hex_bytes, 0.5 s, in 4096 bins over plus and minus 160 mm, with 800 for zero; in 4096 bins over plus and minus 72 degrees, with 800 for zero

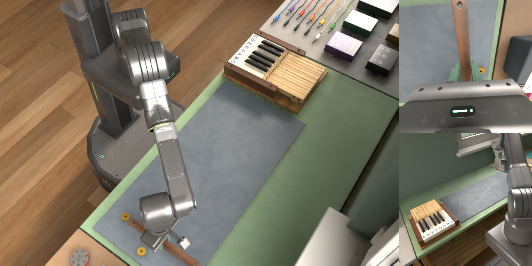R -114 1189 427, 0 100 0, -56 0 -83, 23. Base. Camera 1258, -1 83 56, 100 1 0

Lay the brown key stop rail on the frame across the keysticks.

7E64E65B77FF802779FFF800800800
